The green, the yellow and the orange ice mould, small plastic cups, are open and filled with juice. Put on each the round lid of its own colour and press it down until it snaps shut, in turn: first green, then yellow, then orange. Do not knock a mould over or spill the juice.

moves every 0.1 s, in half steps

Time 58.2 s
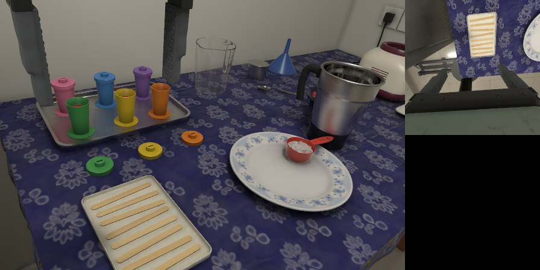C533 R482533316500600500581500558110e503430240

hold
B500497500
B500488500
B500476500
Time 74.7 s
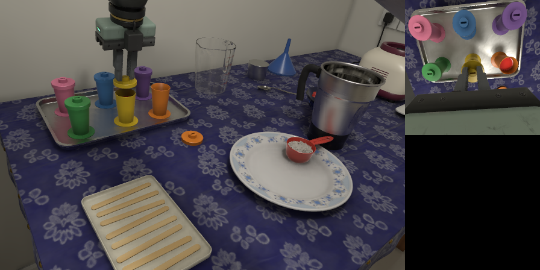C533 R463573412491599513581500558017e517485334

R499532498
R499528498
R500522500
R500518500
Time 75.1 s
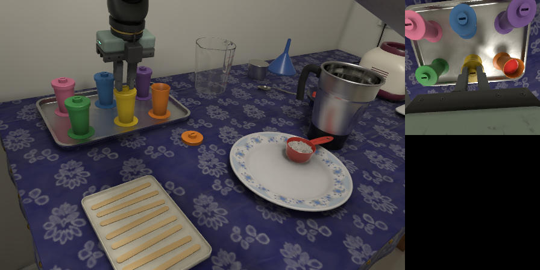C533 R463579412491599513581500558017e516488335

R500518500
R500518500
R500526500
hold
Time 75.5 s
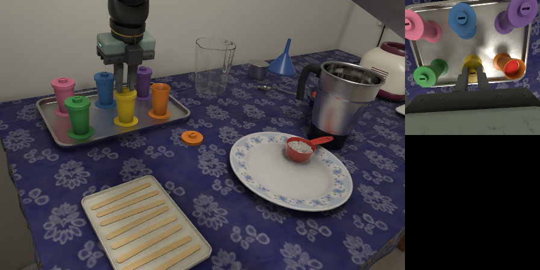C533 R463580412491599513581500558017e516489335

hold
R499516498
R499506498
R500500500
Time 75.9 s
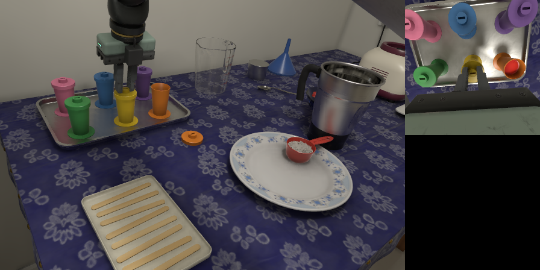C533 R463580412491599513581500558017e516488335

R500494500
hold
hold
hold
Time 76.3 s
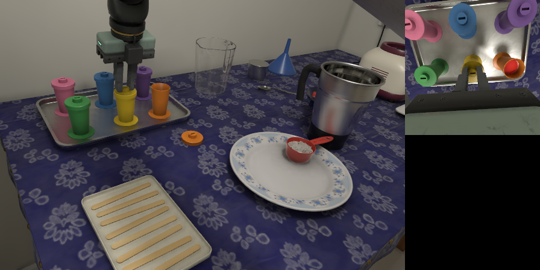C533 R463579412491599513581500558017e516488335

R500502500
R500506500
hold
R500502500500500500525
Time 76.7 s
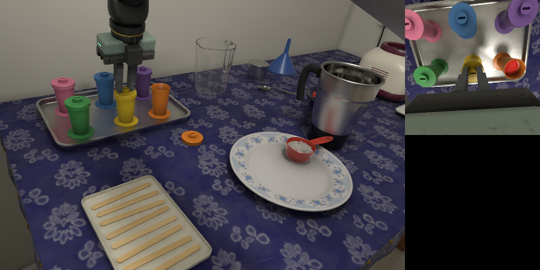C533 R463580412491599513581500558017e516489335

hold
hold
hold
R500498500
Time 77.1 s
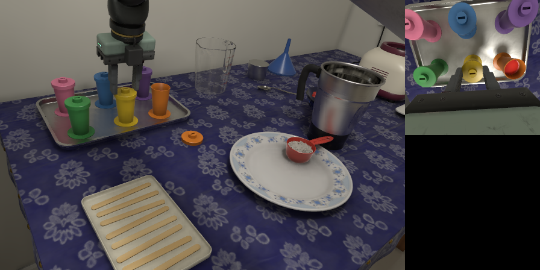C533 R463580412491599513581500558042e516489335

R502486499
R505470498
R527460492
R554460485
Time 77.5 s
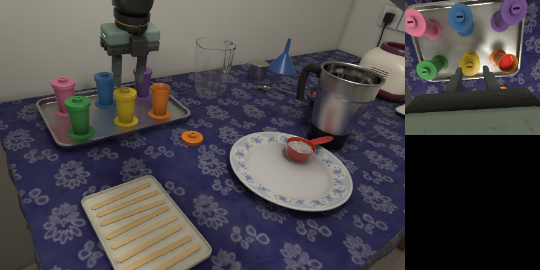C533 R467573411491599513581500558042e518483334

R580472478
R595490473
R603502470
R603508470
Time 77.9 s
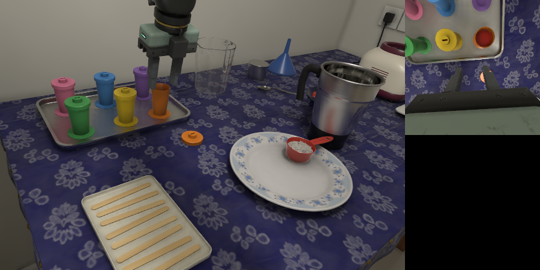C533 R488571405491599513581500558042e529467330

R593522472
R582538477
R558550483
R533552490
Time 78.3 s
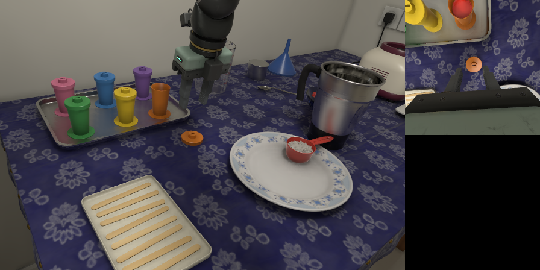C533 R504580400491599513581500558042e537462330

R511544495
R504530498
R500516500
hold
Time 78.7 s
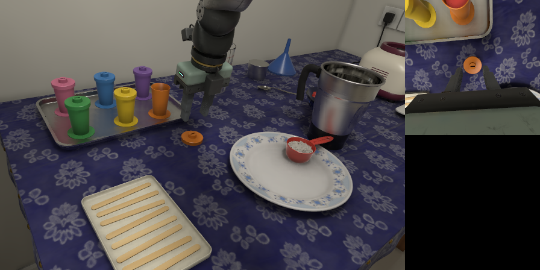C533 R504586400491599513581500558042e537465333

hold
hold
R501512502
R501526502
R500540500
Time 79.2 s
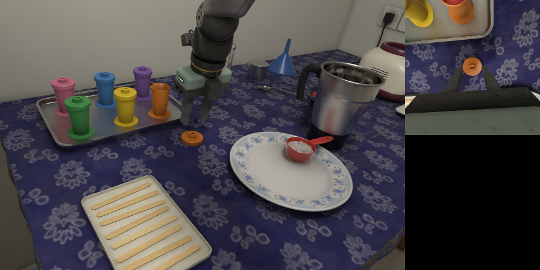C533 R505590400491599513581500558042e536467334

R500544500
R500540500
R500530500
R500518500
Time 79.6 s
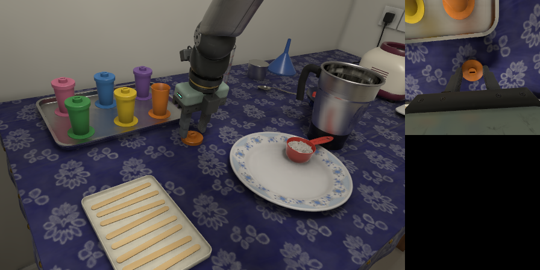C533 R505597400491599512581500558042e535472337

R500510500
hold
hold
R500500500500500500460
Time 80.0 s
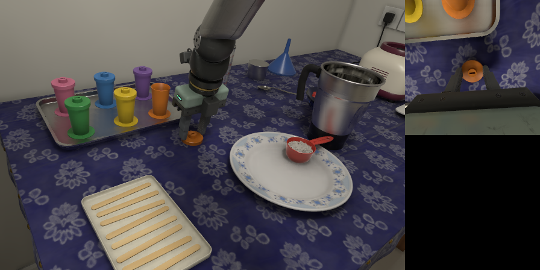C533 R505598400491599513581500558042e535473337

R500500500500500500460
R500500500500500500465
hold
R500498500
R500484500
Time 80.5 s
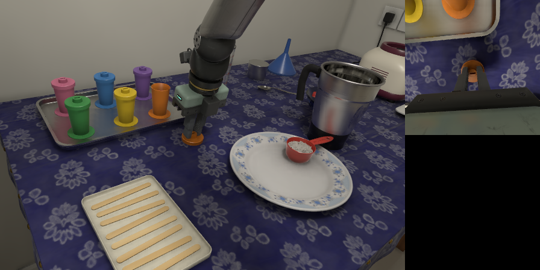C533 R505598400491599513581500558017e535473337

R501464502e499478483
R501440502
R496422502
R488410512
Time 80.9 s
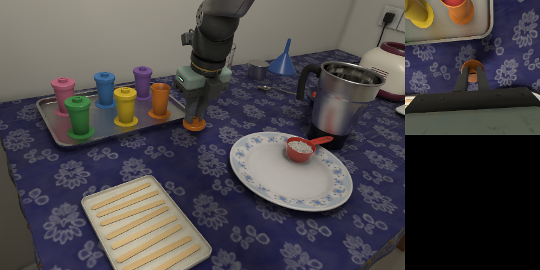C533 R504586400491599513581500558017e536466332

R476412526
R461430546
R446452561
R438476569
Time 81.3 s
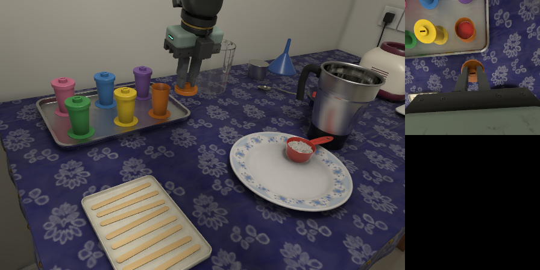C533 R496570410491599512581500558017e534466332

R438492569
R449502557
R459504546
R471502534
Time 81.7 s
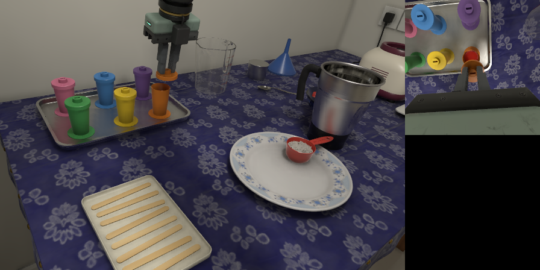C533 R485569422491599512581500558017e528481339

R481502521
R491500510
hold
hold
